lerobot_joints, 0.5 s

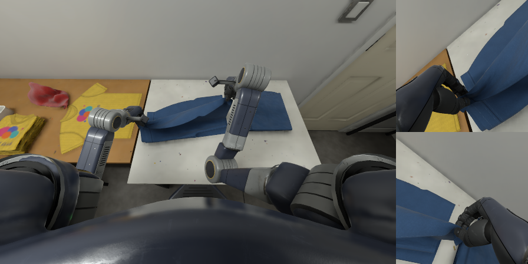R joints -46 37 43 110 -24 -97 -12, 502 -134 1015, 0 0 -100, 100 0 0, 0, tips 18 41 123, 22 55 124, 7 51 127, -13 48 121, -28 49 109. L joints 92 32 -93 118 25 -76 15, 430 271 919, 0 0 -100, -100 0 0, 2, tips 16 -37 125, 20 -54 126, 5 -53 126, -13 -48 122, -28 -49 110. Torso joints 634. Base. Head 0 63. Camera 96 1 1475, 45 0 -89, 0 -100 0
{"right_j1.pos": -45.6, "right_j2.pos": 37.1, "right_j3.pos": 43.5, "right_j4.pos": 109.7, "right_j5.pos": -24.5, "right_j6.pos": -96.8, "right_j7.pos": -11.8, "right_grip.pos": 0, "right_thumb_x.pos": 18.1, "right_thumb_y.pos": 41.0, "right_thumb_z.pos": 123.5, "right_index_x.pos": 22.2, "right_index_y.pos": 55.4, "right_index_z.pos": 124.3, "right_middle_x.pos": 6.6, "right_middle_y.pos": 51.4, "right_middle_z.pos": 126.6, "right_ring_x.pos": -12.5, "right_ring_y.pos": 48.1, "right_ring_z.pos": 121.2, "right_little_x.pos": -27.9, "right_little_y.pos": 49.2, "right_little_z.pos": 109.2, "left_j1.pos": 92.2, "left_j2.pos": 32.3, "left_j3.pos": -93.0, "left_j4.pos": 117.6, "left_j5.pos": 25.1, "left_j6.pos": -75.6, "left_j7.pos": 15.3, "left_grip.pos": 2, "left_thumb_x.pos": 15.7, "left_thumb_y.pos": -37.0, "left_thumb_z.pos": 125.4, "left_index_x.pos": 20.2, "left_index_y.pos": -53.6, "left_index_z.pos": 126.5, "left_middle_x.pos": 5.4, "left_middle_y.pos": -53.5, "left_middle_z.pos": 126.0, "left_ring_x.pos": -12.8, "left_ring_y.pos": -47.6, "left_ring_z.pos": 121.8, "left_little_x.pos": -28.0, "left_little_y.pos": -48.9, "left_little_z.pos": 109.6, "t1.pos": 633.7, "forward.pos": 0.0, "left.pos": 0.0, "turn_left.pos": 0.0, "pan.pos": 0.0, "tilt.pos": 63.0}

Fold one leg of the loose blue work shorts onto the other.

{"right_j1.pos": -48.1, "right_j2.pos": 36.6, "right_j3.pos": 42.0, "right_j4.pos": 120.3, "right_j5.pos": -27.0, "right_j6.pos": -106.6, "right_j7.pos": -13.3, "right_grip.pos": 0, "right_thumb_x.pos": 19.3, "right_thumb_y.pos": 69.3, "right_thumb_z.pos": 109.3, "right_index_x.pos": 20.2, "right_index_y.pos": 41.3, "right_index_z.pos": 118.1, "right_middle_x.pos": 5.2, "right_middle_y.pos": 39.5, "right_middle_z.pos": 120.5, "right_ring_x.pos": -12.5, "right_ring_y.pos": 48.0, "right_ring_z.pos": 121.3, "right_little_x.pos": -27.8, "right_little_y.pos": 49.2, "right_little_z.pos": 109.2, "left_j1.pos": 98.1, "left_j2.pos": 32.5, "left_j3.pos": -96.5, "left_j4.pos": 123.2, "left_j5.pos": 25.9, "left_j6.pos": -78.4, "left_j7.pos": 15.0, "left_grip.pos": 0, "left_thumb_x.pos": 19.6, "left_thumb_y.pos": -73.3, "left_thumb_z.pos": 107.8, "left_index_x.pos": 19.3, "left_index_y.pos": -31.9, "left_index_z.pos": 116.7, "left_middle_x.pos": 5.1, "left_middle_y.pos": -42.8, "left_middle_z.pos": 120.6, "left_ring_x.pos": -12.5, "left_ring_y.pos": -47.5, "left_ring_z.pos": 121.6, "left_little_x.pos": -27.9, "left_little_y.pos": -48.9, "left_little_z.pos": 109.6, "t1.pos": 634.0, "forward.pos": -0.1, "left.pos": -0.2, "turn_left.pos": 0.0, "pan.pos": 0.0, "tilt.pos": 63.0}
